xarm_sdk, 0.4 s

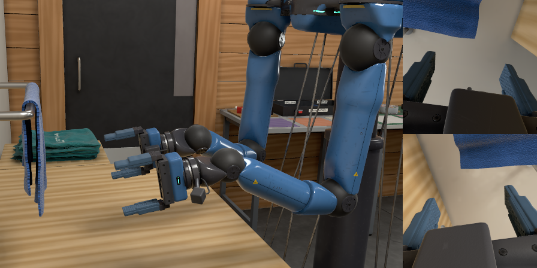R 602 -53 1053, 98 -13 -17, 17 -2 99, 90. L 631 177 1053, 98 -12 -17, -17 2 -99, 90. Base. Camera 857 1046 1384, -40 -89 -23, -91 40 4
right.set_servo_cartesian([601.8, -53.1, 1052.9, 99.8, 0.4, 82.7])
right.set_gripper_position(812)
left.set_servo_cartesian([630.7, 176.5, 1052.8, -99.9, -0.1, -97.2])
left.set_gripper_position(813)
base.move(0.0, 0.0, 0.0)

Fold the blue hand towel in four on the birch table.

right.set_servo_cartesian([602.1, -53.1, 1022.9, 99.8, 0.4, 82.7])
left.set_servo_cartesian([630.9, 176.6, 1022.7, -99.9, -0.1, -97.2])
